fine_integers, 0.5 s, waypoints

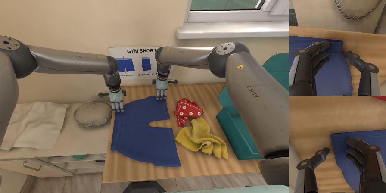R 671 -141 29, 0 0 -100, -100 0 0, 40, tips 0 -29 145, 23 28 147, 0 28 147, -23 28 147. L 593 124 27, 0 -1 -100, 100 1 0, 39, tips 0 29 144, 23 -28 146, 0 -28 146, -23 -28 146. Base. Camera 136 -5 625, 66 -4 -75, -6 -100 0
67110,-14070,2894,-22224,22162,-31,3957,0,-2941,14468,2303,2786,14656,0,2786,14656,-2303,2786,14656,59262,12369,2748,22086,22278,-61,3933,0,2893,14448,2303,-2810,14638,0,-2810,14638,-2303,-2810,14639,0,0,0

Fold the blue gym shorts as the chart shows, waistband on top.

67092,-14003,1619,-22210,22165,39,4039,0,-3007,14478,2303,2807,14703,0,2807,14703,-2303,2807,14703,59272,12295,1494,22178,22184,-101,3938,0,2925,14447,2303,-2818,14637,0,-2818,14637,-2303,-2818,14637,-15,-62,5
